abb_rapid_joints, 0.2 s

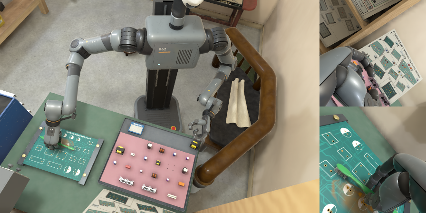R joints -26 64 14 102 51 -47 14, 437 -618 55, -2 -11 -99, 97 -23 1, 7, tips 18 35 123, 25 59 125, 6 57 124, -13 54 121. L joints -14 38 -31 130 13 -13 111, 480 57 176, 25 -97 1, -95 -25 21, 12, tips 17 -27 107, 26 -66 109, 6 -44 75, -13 -40 67. Torso joints 656. Base. Camera 863 -225 1164, -48 13 -87, 11 99 8
T_ROB_R: MoveAbsJ [-26.0,63.7,14.5,101.5,51.1,-47.5,14.1], vmax, fine, tool0;
T_ROB_R: g_MoveTo 7.1;
T_ROB_R: Set_thumb [17.5,34.7,123.2];
T_ROB_R: Set_index [24.6,59.5,124.9];
T_ROB_R: Set_middle [5.6,57.0,124.4];
T_ROB_R: Set_ring [-13.2,53.8,120.9];
T_ROB_L: MoveAbsJ [-13.7,37.8,-31.2,129.7,12.9,-12.9,110.7], vmax, fine, tool0;
T_ROB_L: g_MoveTo 11.9;
T_ROB_L: Set_thumb [17.5,-26.6,107.2];
T_ROB_L: Set_index [25.7,-66.2,108.7];
T_ROB_L: Set_middle [5.6,-43.8,74.7];
T_ROB_L: Set_ring [-13.1,-40.5,66.7];
Set_torso [656.1];
Set_base [0.0,0.0,0.0];

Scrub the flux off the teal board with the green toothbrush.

T_ROB_R: MoveAbsJ [-26.4,64.1,14.3,99.4,50.2,-45.9,12.4], vmax, fine, tool0;
T_ROB_R: g_MoveTo 0.0;
T_ROB_R: Set_thumb [20.4,63.5,110.2];
T_ROB_R: Set_index [23.6,41.4,117.6];
T_ROB_R: Set_middle [5.6,49.0,120.4];
T_ROB_R: Set_ring [-13.3,49.2,118.7];
T_ROB_L: MoveAbsJ [-13.7,37.7,-31.3,129.8,12.8,-12.9,110.6], vmax, fine, tool0;
T_ROB_L: g_MoveTo 12.3;
T_ROB_L: Set_index [26.0,-66.2,108.6];
T_ROB_L: Set_middle [5.6,-43.7,74.2];
T_ROB_L: Set_ring [-13.2,-39.9,66.2];
